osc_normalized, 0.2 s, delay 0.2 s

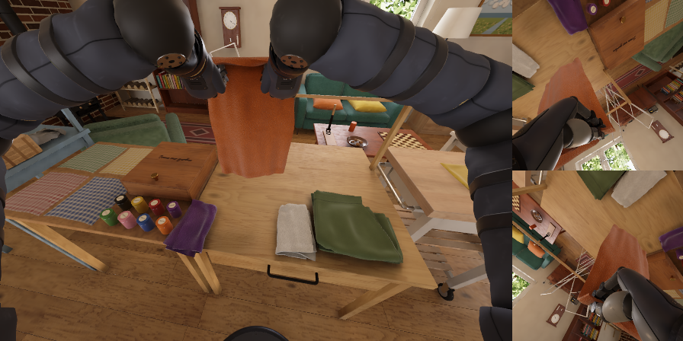R 581 -66 1363, 98 0 17, 17 -1 -98, 0, tips 15 40 125, 22 52 126, 4 50 125, -13 48 122, -27 49 109. L 580 119 1363, 98 0 17, -17 0 98, 0, tips 14 -44 125, 22 -54 127, 2 -53 127, -13 -48 122, -28 -49 109. Base. Head 0 41. Camera 133 0 1438, 75 0 -66, 0 -100 0

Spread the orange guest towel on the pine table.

[0.164, -0.025, -0.057, 0.001, -0.001, -0.014, 1.00, 0.000, 0.000, 0.000, 0.000, 0.000, 0.000, 0.000, 0.000, 0.000, 0.000, 0.000, 0.000, 0.000, 0.000, 0.000, 0.186, -0.026, -0.056, 0.001, 0.002, -0.014, 1.00, 0.000, 0.000, 0.000, 0.000, 0.000, 0.000, 0.000, 0.000, 0.000, 0.000, 0.000, 0.000, 0.000, 0.000, 0.000, 0.000, 0.000, 0.000, 0.000, 0.000]
